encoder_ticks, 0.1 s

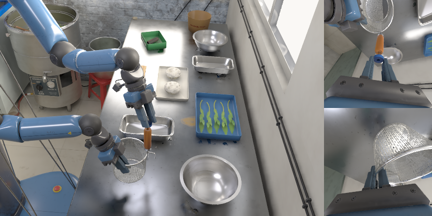R joints -9 1 93 -7 -64 20, 546 -170 894, 50 -4 -87, 16 99 5, 10. L joints -30 35 79 3 -89 -7, 623 -117 1082, 34 -27 -90, 62 78 0, 25. Torso joints 804. Base. Camera 690 -899 1796, -2 77 -64, 100 7 4
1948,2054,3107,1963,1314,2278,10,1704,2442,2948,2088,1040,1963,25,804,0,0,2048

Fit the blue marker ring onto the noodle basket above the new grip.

1945,2056,3103,1955,1313,2281,0,1704,2436,2934,2088,1060,1962,0,804,0,0,2048
